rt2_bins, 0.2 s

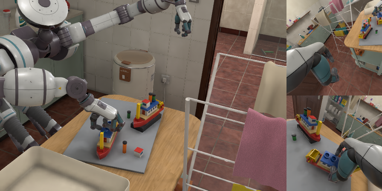R 716 -269 78, -1 10 -99, 96 29 2, 29, tips 24 24 134, 26 91 135, 9 56 79. L 744 499 306, 0 0 -100, -82 57 0, 13, tips 24 -35 133, 26 -81 135, 9 -54 93. Camera 1316 -1270 891, -36 80 -48, 90 44 7

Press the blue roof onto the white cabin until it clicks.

0 128 128 128 128 128 128 180 126 125 132 127 131 132 128 128 130 128 128 128 128 128 128 228 128 128 128 128 128 128 128 128 128
